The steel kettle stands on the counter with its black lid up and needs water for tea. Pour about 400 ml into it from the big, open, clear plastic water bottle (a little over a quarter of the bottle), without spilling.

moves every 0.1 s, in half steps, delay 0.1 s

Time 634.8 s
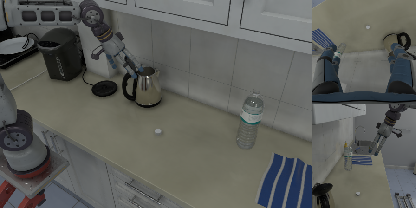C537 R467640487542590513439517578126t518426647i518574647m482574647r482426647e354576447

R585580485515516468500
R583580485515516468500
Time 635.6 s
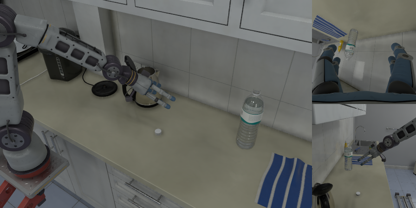C537 R500669481574565517463519591126t518426647i518574647m482574647r482426647e377578453

R587580487515508472500
R589578487517508472500
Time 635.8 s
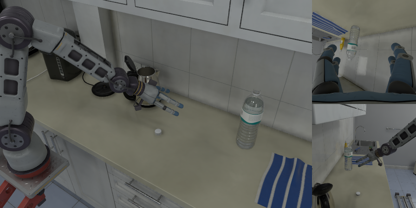C537 R509677480580557518467517593126t518426647i518574647m482574647r482426647e388581455

R591580489517508472500
R591578489515506472500
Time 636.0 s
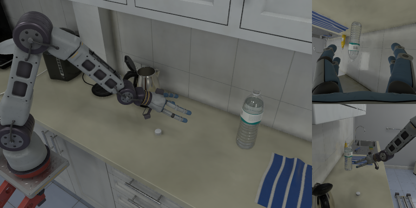C537 R520686479587546519472514595126t518426647i518574647m482574647r482426647e401586456

R593576490515506472500
R594572494515504472500
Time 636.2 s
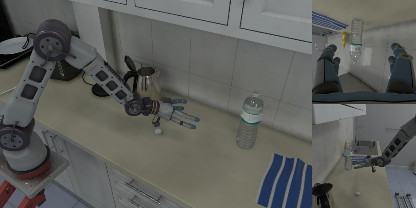C537 R527692478590539519475512596126t518426647i518574647m482574647r482426647e414594457

R596572494515504474500
R596568494515504474500
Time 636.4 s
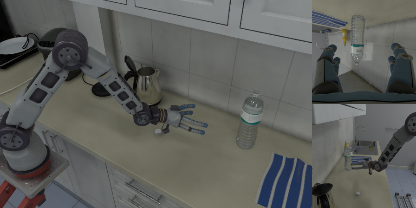C537 R537698477594529519477509597126t518426647i518574647m482574647r482426647e426603458

R596562498515502474500
R591556501513502474500
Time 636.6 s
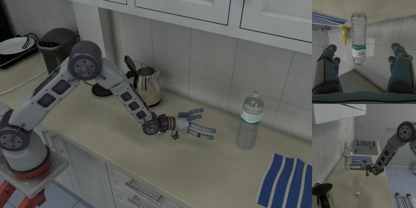C537 R549706476597518519480505598126t518426647i518574647m482574647r482426647e436614458

R578544500510502479500
R564536501508500483500
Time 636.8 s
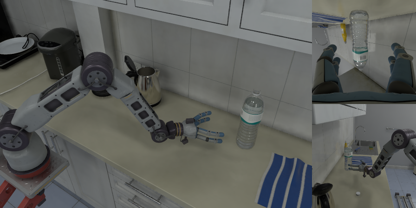C537 R558711476598509519480502598126t518426647i518574647m482574647r482426647e444625459

R548522501507500487500
R532516501503500492500
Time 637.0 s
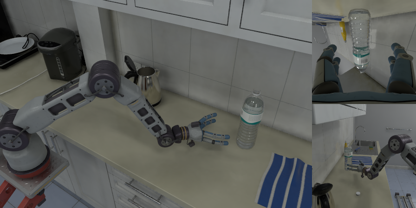C537 R563713476598504520480501598126t518426647i518574647m482574647r482426647e449633459

R516506502502500496500
hold
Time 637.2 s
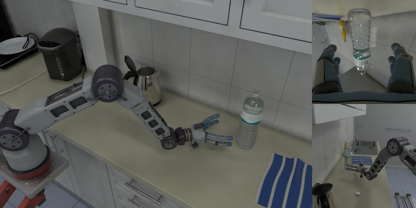C537 R567715476598500520480500598126t518426647i518574647m482574647r482426647e452638459

hold
hold
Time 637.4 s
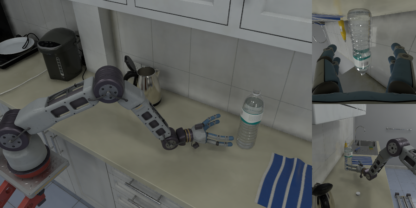C537 R567715476598500520480500598126t518426647i518574647m482574647r482426647e452639459

R510498499
R524496500t500502500i500499500m500499500r500501500
R544494501t500505500i500495500m500495500r500505500
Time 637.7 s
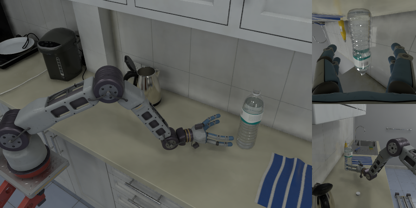C537 R568715476598500520480500598126t518426647i518574647m482574647r482426647e452639459

R563492504t500508500i500492500m500492500r500508500
R573490505t500510500i500490500m500490500r500510500
